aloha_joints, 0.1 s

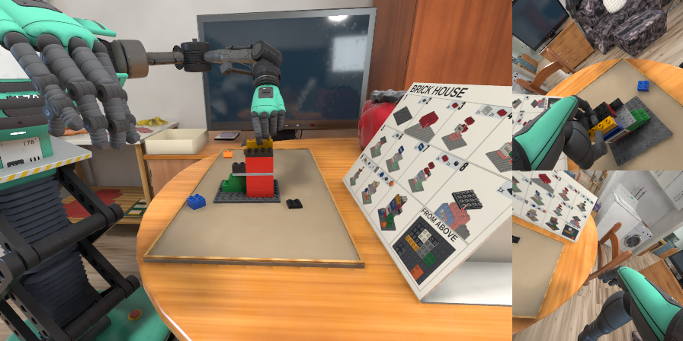R joints 99 50 -71 122 -117 93 -112, 497 -117 239, 0 0 -100, 100 -1 0, 96, tips 15 -12 123, 21 106 124, 4 107 126, -13 107 122, -28 104 102. L joints 109 66 -101 94 116 -63 -47, 529 267 134, -4 8 -100, -37 92 9, 5, tips 18 -32 106, 18 -59 108, 7 -45 63, -10 -43 56, -22 -42 51. Torso joints 190. Base. Camera 778 -289 287, -40 85 -34, 91 42 -3
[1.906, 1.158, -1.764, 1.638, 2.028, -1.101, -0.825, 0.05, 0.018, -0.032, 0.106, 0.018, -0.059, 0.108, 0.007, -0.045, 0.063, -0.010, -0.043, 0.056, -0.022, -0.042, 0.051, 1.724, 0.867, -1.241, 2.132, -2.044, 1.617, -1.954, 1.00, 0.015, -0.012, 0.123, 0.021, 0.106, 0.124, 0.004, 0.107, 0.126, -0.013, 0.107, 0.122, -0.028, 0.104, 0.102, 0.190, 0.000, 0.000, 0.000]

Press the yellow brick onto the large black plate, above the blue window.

[1.870, 1.172, -1.761, 1.630, 2.064, -1.068, -0.870, 0.00, 0.019, -0.048, 0.098, 0.021, -0.043, 0.099, 0.007, -0.045, 0.063, -0.010, -0.043, 0.055, -0.022, -0.042, 0.051, 1.726, 0.862, -1.241, 2.124, -2.043, 1.617, -1.958, 1.00, 0.015, -0.012, 0.123, 0.021, 0.106, 0.124, 0.004, 0.107, 0.126, -0.013, 0.107, 0.122, -0.028, 0.104, 0.102, 0.189, 0.000, 0.000, -0.001]
